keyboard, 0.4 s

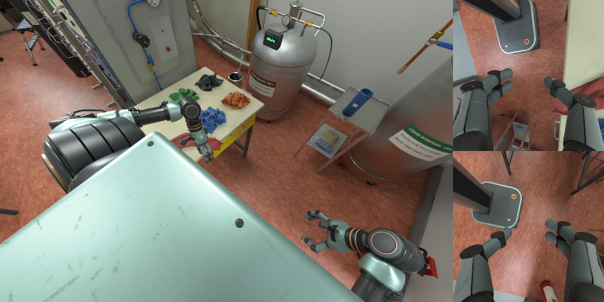R 293 625 39, -35 90 24, 43 -7 90, 55, tips 0 -36 145, 12 35 147, -12 36 147. L -102 626 339, 14 94 -32, -57 34 75, 51, tips 0 34 145, 12 -33 146, -12 -34 147. Base. Head 40 60. Camera 1517, 0 87 50, 100 0 0

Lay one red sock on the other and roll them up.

L> a9 f6 w19 k5 q15 j2
